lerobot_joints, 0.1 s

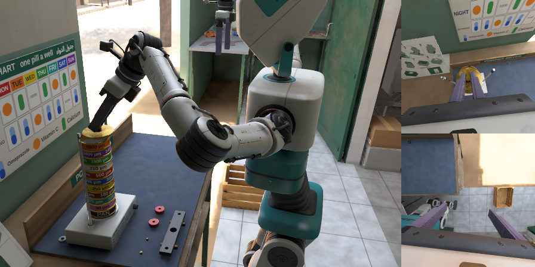R joints 166 52 -138 80 126 -115 17, 373 -415 1279, 0 0 -100, 0 -100 0, 128. L joints 136 70 -102 110 90 -91 47, 491 374 1215, 56 9 -82, 16 -99 0, 17. Torso joints 385. Base. Camera -41 1078 1596, 29 -86 -43, -94 -33 3
{"right_j1.pos": 165.8, "right_j2.pos": 52.5, "right_j3.pos": -138.0, "right_j4.pos": 80.5, "right_j5.pos": 125.6, "right_j6.pos": -115.1, "right_j7.pos": 17.4, "right_grip.pos": 100, "left_j1.pos": 136.5, "left_j2.pos": 69.9, "left_j3.pos": -102.0, "left_j4.pos": 109.6, "left_j5.pos": 90.0, "left_j6.pos": -91.3, "left_j7.pos": 46.7, "left_grip.pos": 13, "t1.pos": 385.4, "forward.pos": 0.0, "left.pos": 0.0, "turn_left.pos": 0.0}

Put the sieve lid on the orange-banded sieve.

{"right_j1.pos": 165.8, "right_j2.pos": 52.5, "right_j3.pos": -138.0, "right_j4.pos": 80.5, "right_j5.pos": 125.6, "right_j6.pos": -115.1, "right_j7.pos": 17.4, "right_grip.pos": 100, "left_j1.pos": 135.2, "left_j2.pos": 68.8, "left_j3.pos": -102.1, "left_j4.pos": 107.9, "left_j5.pos": 88.8, "left_j6.pos": -89.9, "left_j7.pos": 46.2, "left_grip.pos": 0, "t1.pos": 385.5, "forward.pos": -0.1, "left.pos": 0.0, "turn_left.pos": 0.0}
